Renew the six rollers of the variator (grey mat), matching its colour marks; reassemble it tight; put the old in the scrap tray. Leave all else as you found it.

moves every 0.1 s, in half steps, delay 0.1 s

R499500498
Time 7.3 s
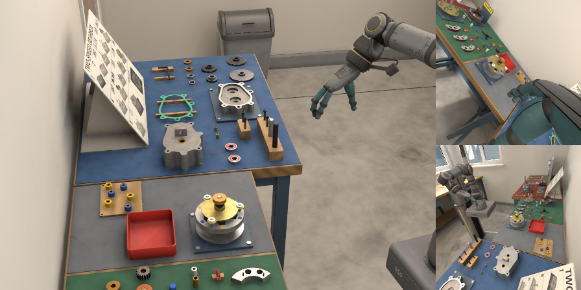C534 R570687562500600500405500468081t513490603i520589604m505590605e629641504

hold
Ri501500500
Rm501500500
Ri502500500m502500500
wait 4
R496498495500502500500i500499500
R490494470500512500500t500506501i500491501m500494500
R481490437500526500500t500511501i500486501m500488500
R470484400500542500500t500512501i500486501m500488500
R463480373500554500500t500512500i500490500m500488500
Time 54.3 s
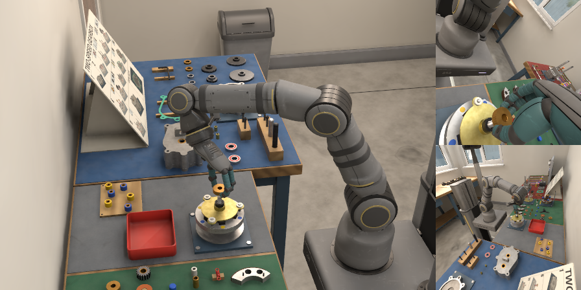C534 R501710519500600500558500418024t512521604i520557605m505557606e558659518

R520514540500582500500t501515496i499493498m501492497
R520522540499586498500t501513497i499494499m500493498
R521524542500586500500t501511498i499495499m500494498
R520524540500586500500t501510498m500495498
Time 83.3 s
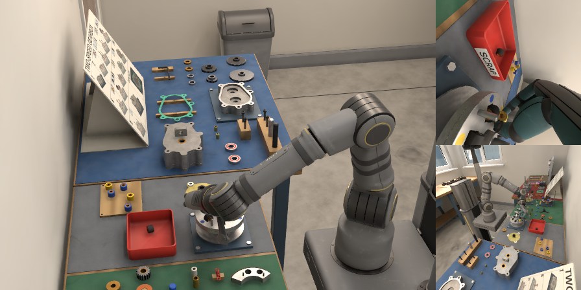C534 R492727521526571566407500537006t513526604i513552605m506538553e572656501

hold
Rt501506499i501494499
Rt501503499i501497499m500500501
Rm500500502
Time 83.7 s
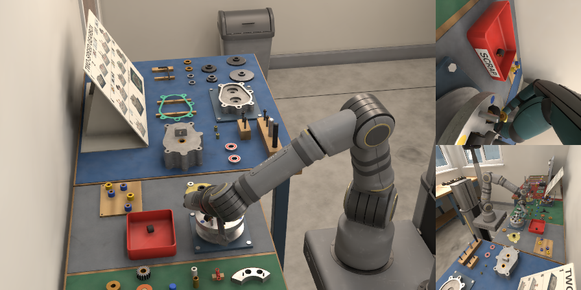C534 R492727520526571566407500537006t512526604i513552605m506538553e572656501

hold
Ri500497499
Rt500501500i500499500m500500499
Rt500499500i500501500
Ri500501500
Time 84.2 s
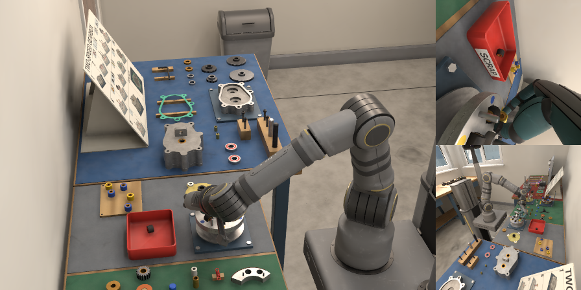C534 R492727520526571566407500537007t512525604i513553605m506538554e572656501

Rt500498500i500502500
hold
Ri500502500
Rt500498500
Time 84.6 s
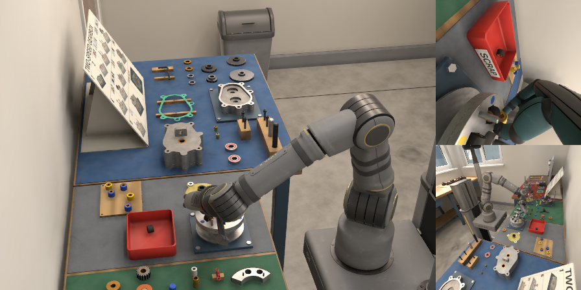C534 R492727520526571566407500537009t512525604i513554605m506537554e572656501

R498494501
R497468502t500497501
R494438502497502500500
R496420498485508506500m500500502
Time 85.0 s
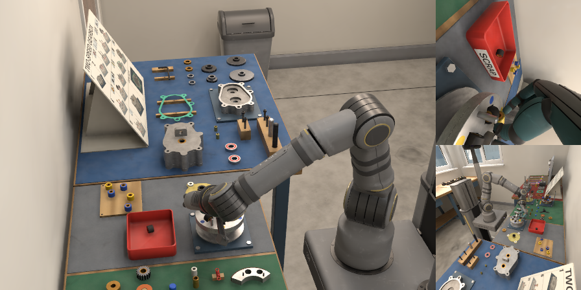C534 R491725520526571566407500537011t512523604i513555605m506537554e573656502

R498420494470514513500t501500500m500499505
R503444490454522522500m500499506
R508472487443528530500m500499504
R509494486437532537500m500499503
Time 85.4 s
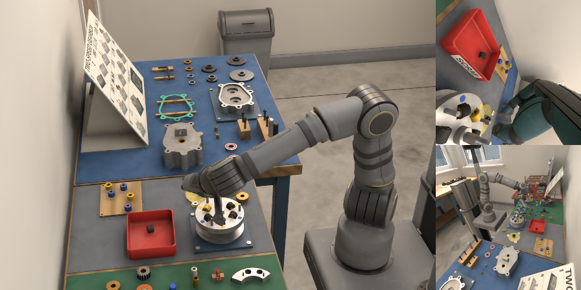C534 R491715519525582551410500544011t513522605i513556605m506536559e577654511

R511506484435532541500i500501500m500500502
R511512484440530540500
R512516486446528538500m500501501
R509524488458522531500m500501501
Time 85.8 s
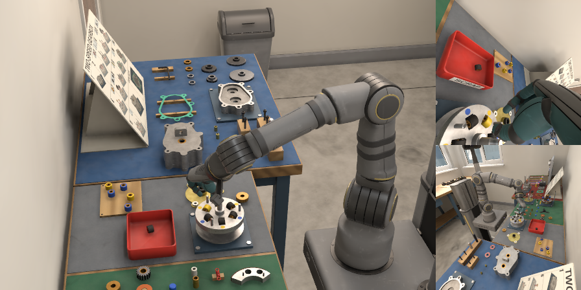C534 R492716516514597522418499557011t513522605i513557605m506536561e581654520

R507530490470516523500
R504526495
hold
R500508500
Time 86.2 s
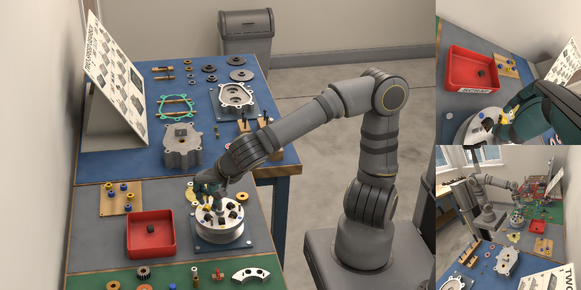C534 R493720513501600502424500565012t513522604i513557605m506537562e585655527

hold
hold
hold
R500514500498500501500
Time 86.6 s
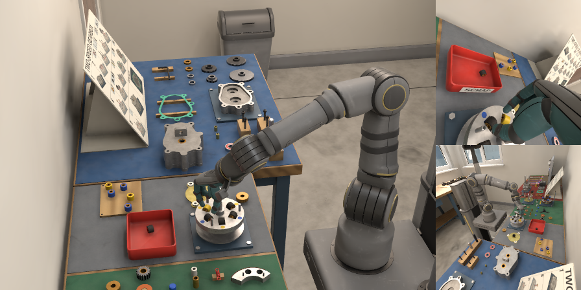C534 R494721513500600500424500565012t513522604i513557605m506537562e585655527

R499526498
R499534498
R500532500
R498522501
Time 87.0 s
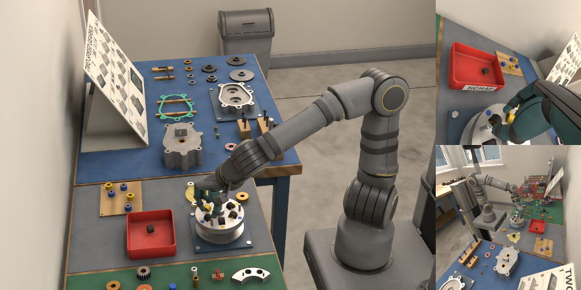C534 R493725513500600500424500565012t513522604i513557605m506537562e585654526

hold
R498506501
hold
hold
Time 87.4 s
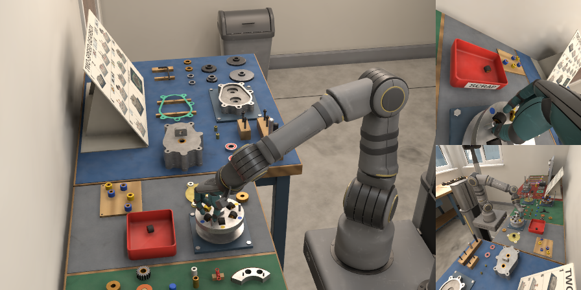C534 R494727513500600500424500565012t513522604i513557605m506537562e584654525

hold
Rt500503500i500499500
Rt500505500i500497500
hold
Rt500505500i500497500
Rt500504500i500496500
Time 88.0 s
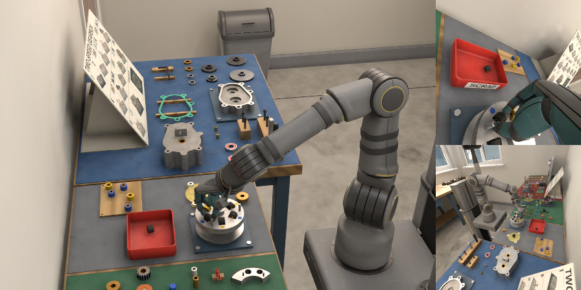C534 R494727513500600500424500565006t513527605i513554605m506537562e584654525

Rt500504500
Rt499499500i500496500
Rt500504498i500498499
Rt500509497i501494498m500500498
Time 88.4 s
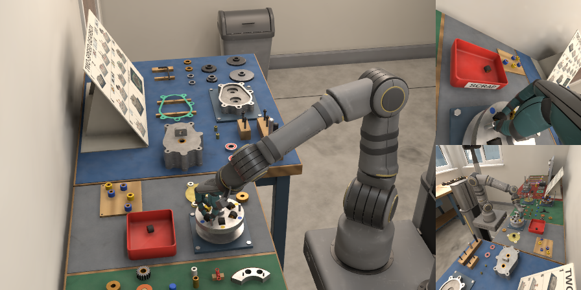C534 R494727513500600500424500565004t513527605i513552605m506537562e584654525

Rt501513496i501492497m500500497
Rt501511497i501491497
Rm500500497
hold
Rm500500497
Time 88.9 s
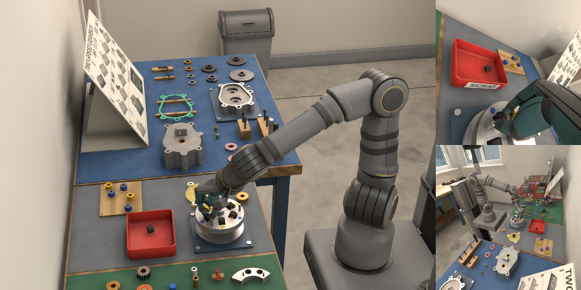C534 R494727513500600500424500565002t513530604i513552605m506537558e584654525

R497496500
R490478500500498500500
R474462499500494500500m500500498
R436474495499484498500
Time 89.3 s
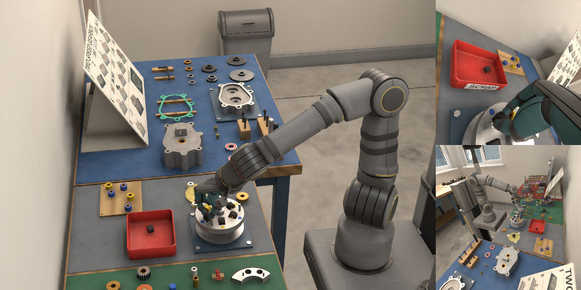C534 R492724513500600500424500565002t513530604i513552605m506537556e584654525

R398498491499476498500
R369524488500468500500m500500498
R357536489502466503500
R367550492501468504500
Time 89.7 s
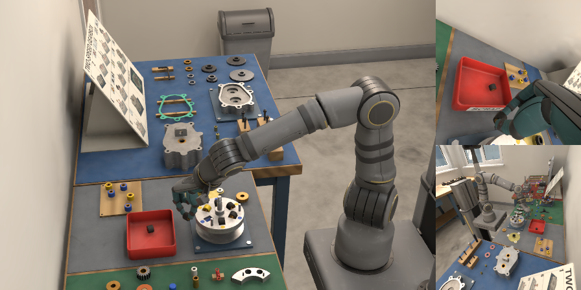C534 R476726511502600499415502553002t513530604i513552605m506537553e573655508

R389564495501474504500
R424570499500482503500
R457566499
R481546502
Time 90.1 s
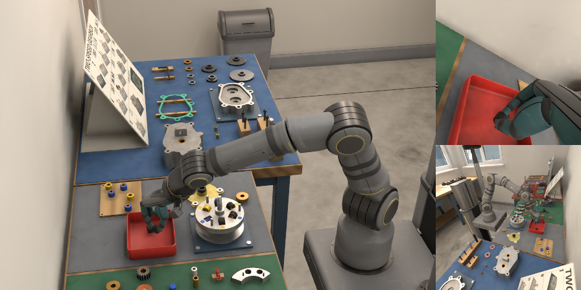C534 R462735510500600500410500543002t513530604i513552605m506537553e560661498

hold
R498512501
hold
hold
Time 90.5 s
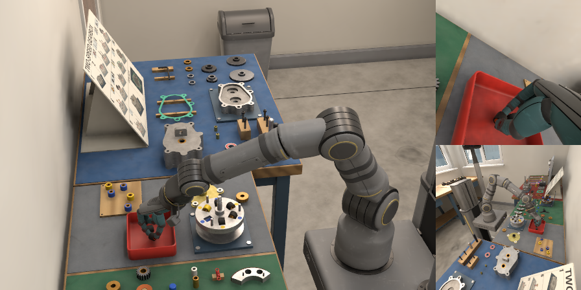C534 R461738510500600500410500543002t513530604i513552605m506537553e559662497

hold
Rt501507498i501493498m500501500
Rt500502499i500498499m500501500
Rt500499500i500501500m500499500
Rt500499500i500501500m500499500
Rt500498500i500502500
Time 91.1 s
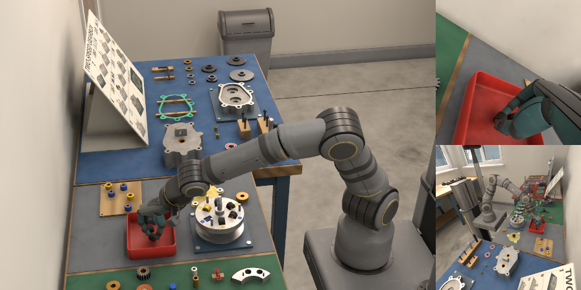C534 R461738510500600500410500543004t513528604i513553605m506537553e559662497

Rt500498500i500502500
Rt500493500i500506500m500500501
Rt500492500m500500505
Ri500503500m499499506
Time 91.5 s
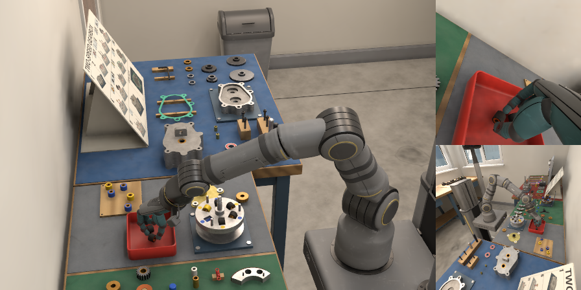C534 R461738510500600500410500543010t513524604i513557605m506537554e559662497

Ri500501500m499499506
R500494503m499500505
R496472508503496498500m500501503
R489450516509492496500
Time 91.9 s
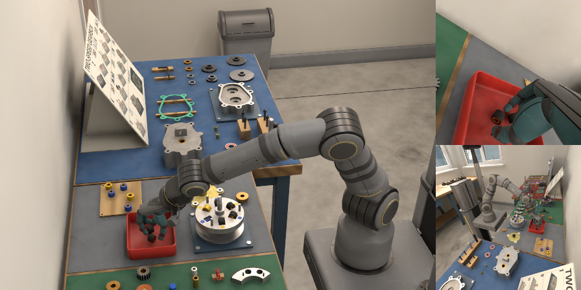C534 R461738510500600500410500543016t512519604i513559605m505536561e559662497

R476450538526478491500
R463466560542464486500m500500501
R453486580555452484500
R447496589561448485500
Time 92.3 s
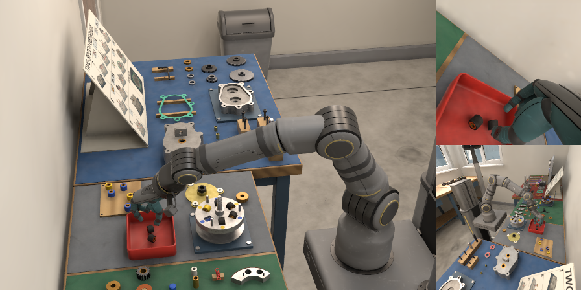C534 R457731518504598518404499528016t512519604i513560605m505536562e556663499

R448502588560450487500
R455504581557454493500
R463504567549460496500
R471502551539468499500
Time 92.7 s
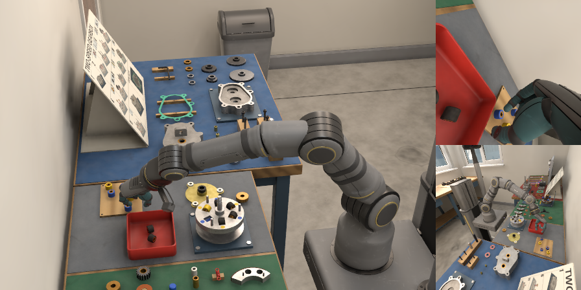C534 R449731531501588548400500502016t512519604i513560605m505536562e549666500

R481502534524480499500
hold
R496500508506496501500
hold
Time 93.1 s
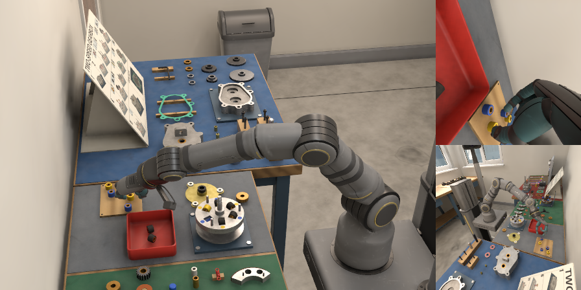C534 R447731536497582557400500494016t512519604i513560605m505536562e548667500

hold
hold
R488506501t500501500i500498500
R478512501t500504500i500497500
R478522501t500501500i500499500
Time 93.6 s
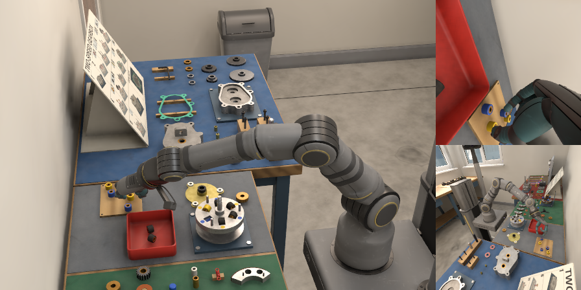C534 R446732536496582557400500493015t512520604i513559605m505536562e547668500

R483528500t500503500i500498500
R490534500t500499500i499500500
R496534501
R498530501i500501500
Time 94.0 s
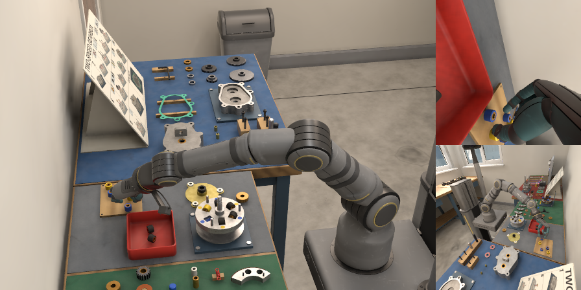C534 R443736536496582557400500494013t513522604i513557605m505536562e544671499

R500526500
R500518500
hold
hold
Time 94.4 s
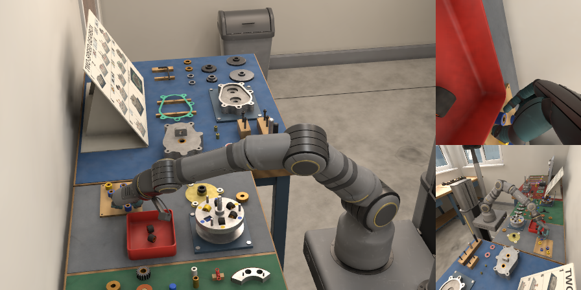C534 R443740536496582557400500494014t512521604i513558605m505536562e543672498

hold
hold
Rt500505500i500496500
hold
Ri500496500
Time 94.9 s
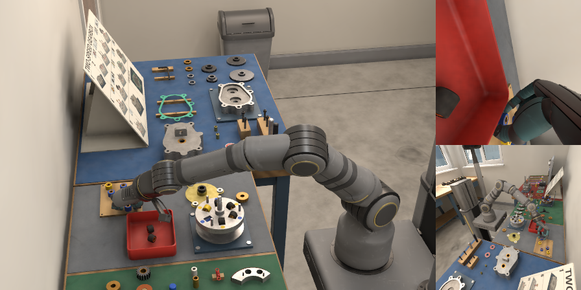C534 R443740536496582557400500494010t513524604i513556605m505536562e543672498

Rt500504500i500496500
Rt500504500i500496500
Rt501500500i500499500
Rt501503499i501496499m500500499
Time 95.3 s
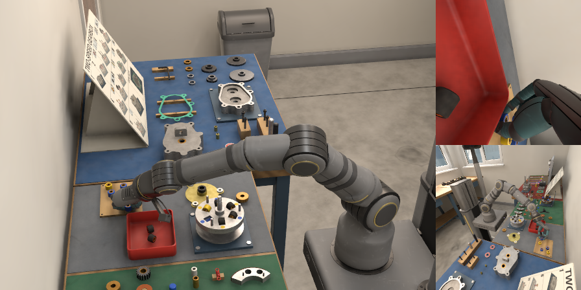C534 R443740536496582557400500494007t513526605i513554606m505536562e543672498

Rt501507497i501492497m500500497
R503484500497498500500
R510456497493496500500t500508498m500500497
R528440491476490498500m500500497
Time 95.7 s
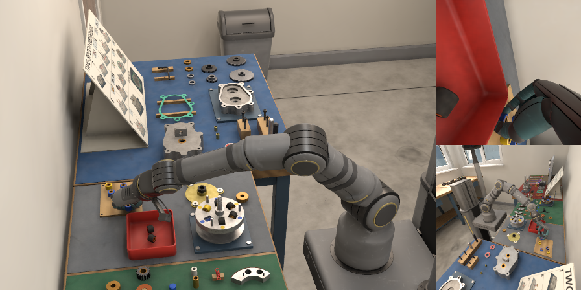C534 R444738535496583556400500493005t513526604i513552605m505536559e544671499

R557440483454482495500
R578450474436474491500m500500497
R592456466426468488500
R596458461421464484500
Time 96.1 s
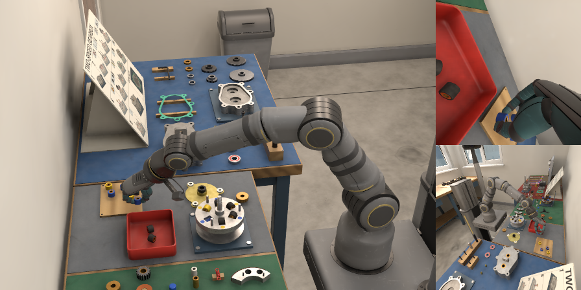C534 R452732533496593536401501485005t512527604i513552605m505537556e551663509

R596462458420462483500m500500498
R595464457419462478500
R594468455418462474500
R592468456419462471500m500501498
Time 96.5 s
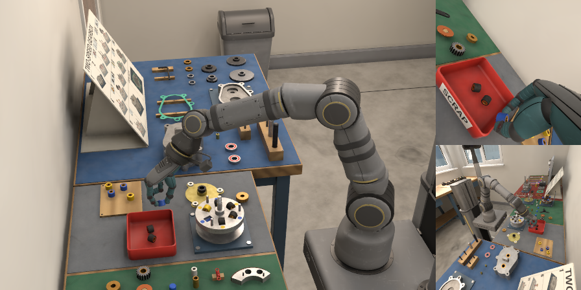C534 R469727524505599491407502464005t512527604i513552605m505537554e562658522

R593470458419462465500e486510525
R590474460425464463500
R585480464431466461500
R573496471444472465500
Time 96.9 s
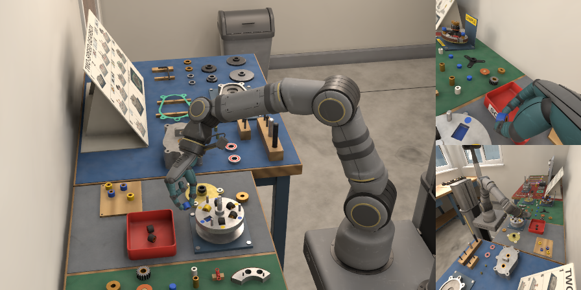C534 R484722517528586457416500446006t512527604i513552605m505538553e560659526

R558514481457480472500
R542522489470486480500
R524520495
hold
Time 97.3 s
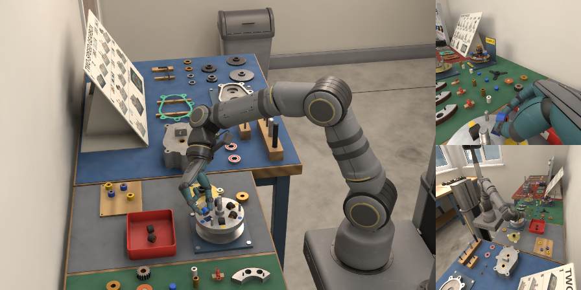C534 R492724514542572445421499439006t512527604i513552605m505538553e558661528

hold
hold
hold
R500506500502500499500
R500510500
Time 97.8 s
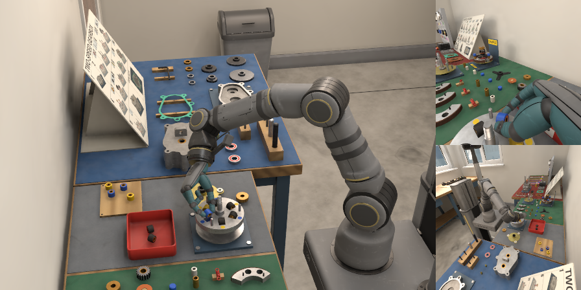C534 R493725514544571444421499438006t512527604i513552605m505538553e556662529

R503512498
R502508496
R502508496
R500506497
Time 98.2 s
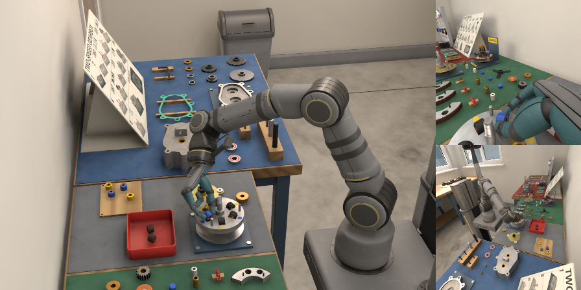C534 R493726514544571445421500438006t512527604i513552605m505538553e556662529

R500506500
R498504501
hold
R498502501
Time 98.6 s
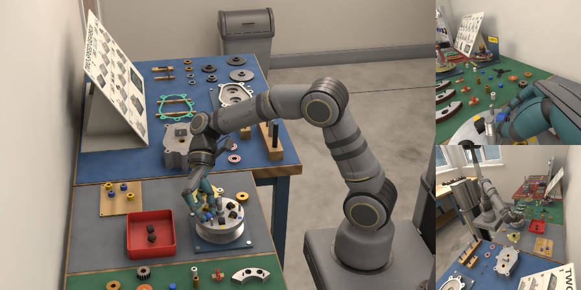C534 R493727513544571445421500438006t513527604i513552605m505538553e556662529

R498502501
hold
hold
Rt500504499i501496499
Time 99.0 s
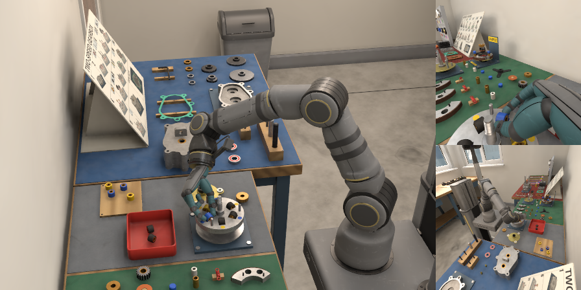C534 R493727514544571445421500438006t514527604i513552605m505538553e556662529

Rt499500500i500500501
Rt500499500i500501500
Rt500498500i500502500
Rt500498500
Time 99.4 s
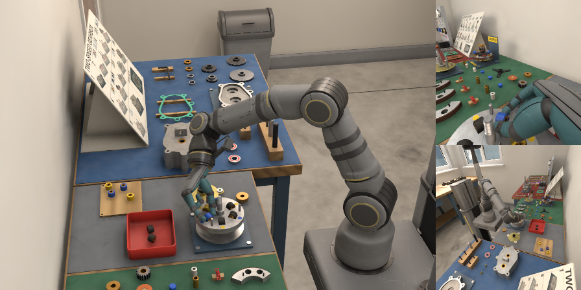C534 R493727514544571445421500438007t514526604i513553605m505538553e556662529

hold
Rt499498500
Rt499497500
hold
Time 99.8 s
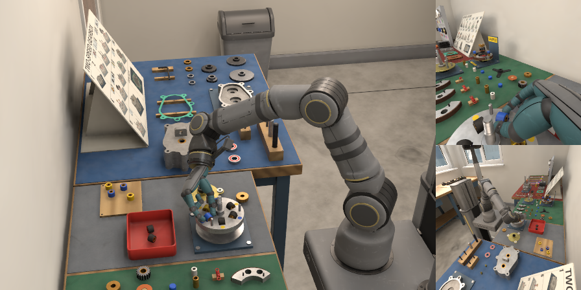C534 R493727514544571445421500438007t514526604i513555605m505538553e556662529

Ri499501500
R498484501t499496501
R494454499
R498430497505506504500t499496501
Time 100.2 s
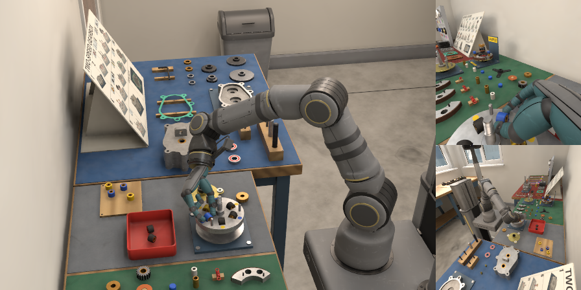C534 R493727513544571445421500438008t514526604i513555605m505538553e556662529

R505418494514516509500m500500502
R514432492528530517500m500499506
R523460490540540523500m500500505
R526488488548548524500m500500503
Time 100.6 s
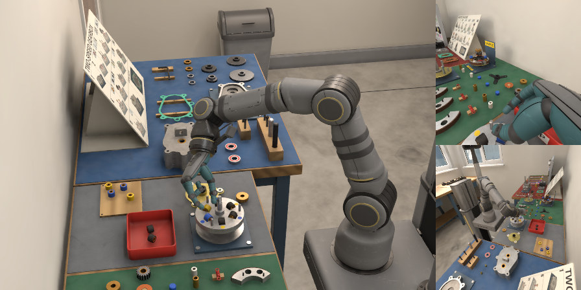C534 R493717513537576446418501443012t513522605i512556605m506537555e564658525

R529506489554552525500i500501500m500499503
R528514487557554523500m500499503
R529518489559554519500m500499503
R526518488558552514500
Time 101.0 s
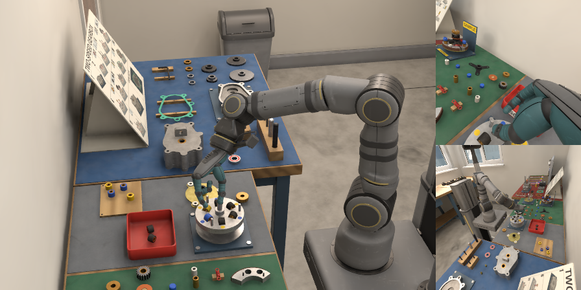C534 R497717511512593465404501471012t513522605i512557605m506536560e590654513

R522518489554548509500m500500502
R517514490548542507500
R513512490538534504500m500501501
R508508494527524502500
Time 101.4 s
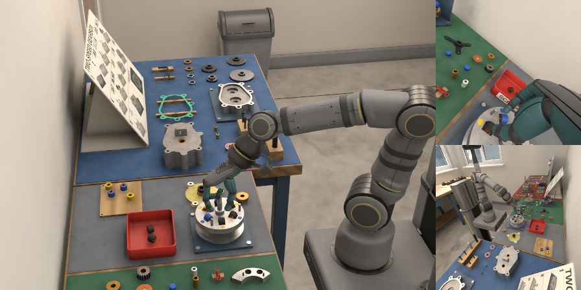C534 R500720510502599488400501494012t513522605i512557605m506536562e600656506

R505506496516514501500
hold
hold
hold
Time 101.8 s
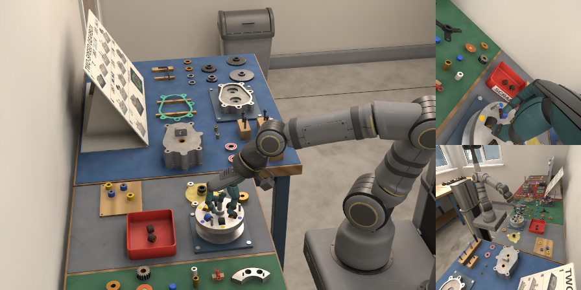C534 R501721510500600500400500504012t513522605i512557605m506536562e603658500

hold
hold
R498514501
R497526502499502498500
R496536501
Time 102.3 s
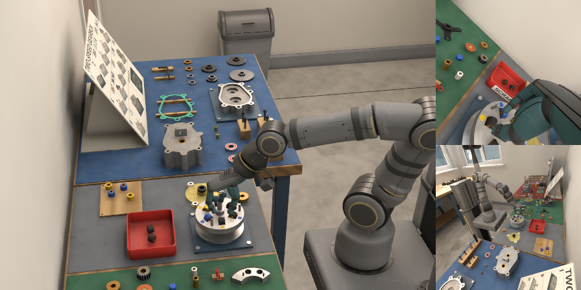C534 R501721510500600500400500505012t513522605i512557605m506536562e603658501

R498534501
R498524501
hold
hold
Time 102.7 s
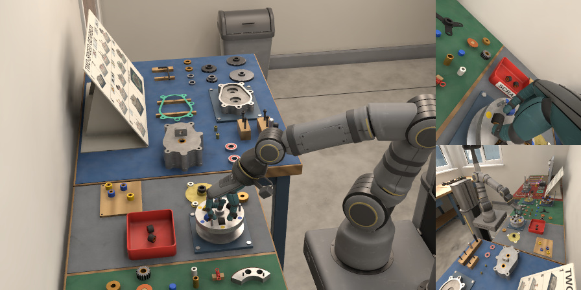C534 R501726510500600500400500505012t513522605i512557605m506536562e602657501

hold
hold
Rt500506500i500496500
hold
Rt500506500i500496500
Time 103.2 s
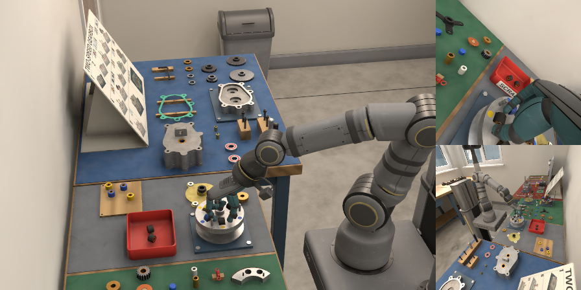C534 R501727510500600500400500505011t513523605i513556605m506536562e602657501

Rt500506499i501496500
Rt500505500i501496500
Rt500502499i500499499
Rt501505498i501495498m500500499
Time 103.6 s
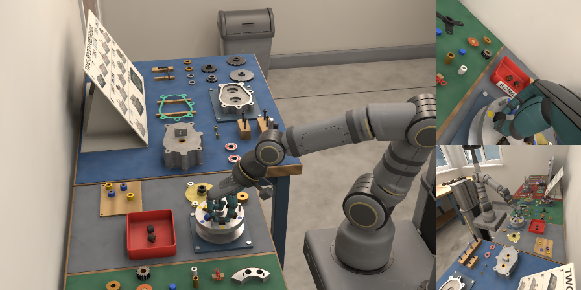C534 R501727510500600500400500505004t513528605i513552606m506536562e602657501

Rt501510496i501491497m500500497
Rt501511496i501490497
Rt501510497m500500497
Rm500500497
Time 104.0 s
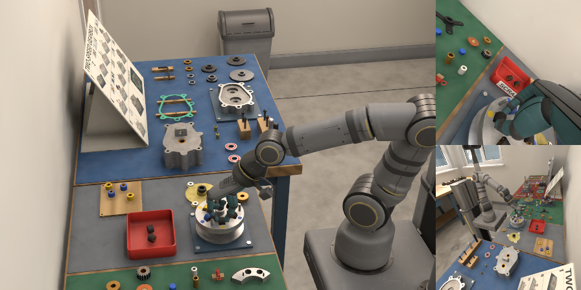C534 R501727510500600500400500505002t513530604i513552605m506537559e602657501

hold
R498482501m500500497
R498450501e512506486
R476434498e493500490
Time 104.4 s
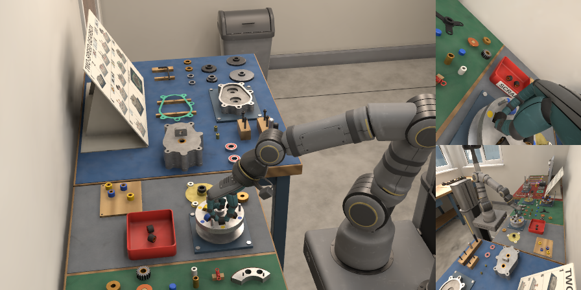C534 R501724510500600500400500505002t513530604i513552605m506537556e602657501

R440442490m500500498
R400474482
R370512480
R355542476500498500500m500501499
